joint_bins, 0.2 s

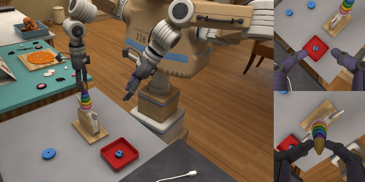R joints 119 -2 -117 72 -72 34 -55, 439 -90 247, -1 0 -100, -78 -62 1, 17, tips 0 -17 145, 0 16 146. L joints 120 40 -101 117 -59 10 -150, 420 139 306, 29 -41 -87, -81 -58 1, 43, tips 0 30 146, 0 -30 146. Torso joints 484. Base. Camera 858 548 704, -64 -54 -55, -65 76 1

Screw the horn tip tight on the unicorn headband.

129 128 125 129 131 130 214 5 128 128 128 128 128 128 128 128 128 128 128 128 128 88 128 128 128 128 128 128 128 128 128 128
